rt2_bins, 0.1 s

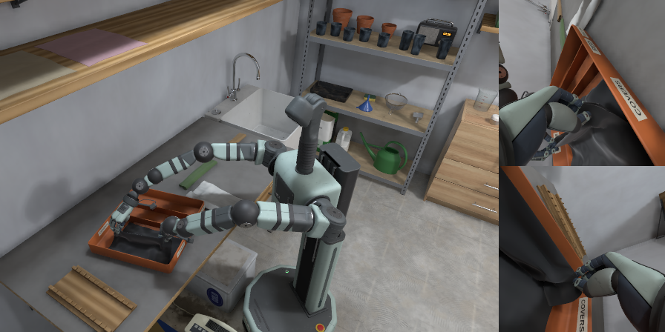R 756 -234 924, 35 -1 -94, 72 65 26, 0, tips 14 41 102, 20 51 107, 3 45 105, -11 41 102. L 591 -113 920, 37 -4 -93, 30 95 8, 0, tips 15 -40 101, 18 -50 106, 4 -46 104, -11 -42 103. Base. Camera 668 846 2039, -32 -71 -62, -92 39 3

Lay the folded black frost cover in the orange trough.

0 126 125 125 126 131 126 255 128 128 128 128 128 128 128 128 128 128 128 128 126 125 125 127 129 128 255 128 128 128 128 128 128 128 128 128 128 128 128 128 128 128
